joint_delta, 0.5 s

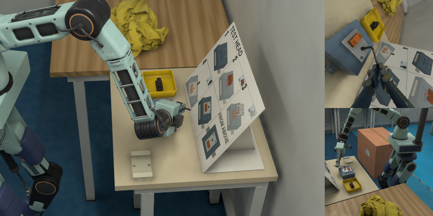R joints 6 61 -5 96 -94 -64 115, 588 148 884, 24 84 -49, 12 48 87, 4. Torso joints 410. Base. Camera 662 -1118 2082, -8 72 -69, 99 13 3

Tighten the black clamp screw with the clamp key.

R514471515588596543441496 B500500500
